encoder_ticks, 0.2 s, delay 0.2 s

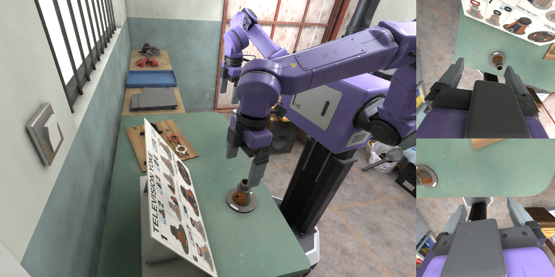R joints 151 52 51 124 -23 -100 89, 381 -190 273, 0 0 -100, 0 -100 0, 94. L joints 151 10 16 84 7 -83 40, 552 205 280, 0 0 -100, 0 -100 0, 94. Torso joints 724. Base. Camera 805 524 638, -36 -73 -58, -92 39 7
3768,2639,2629,3464,1781,905,3058,94,3761,2157,2235,3002,2127,1098,2504,94,724,0,0,2048

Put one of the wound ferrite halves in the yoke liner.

3774,2644,2629,3471,1782,904,3062,94,3769,2157,2236,3010,2126,1101,2505,94,724,61,4,2144
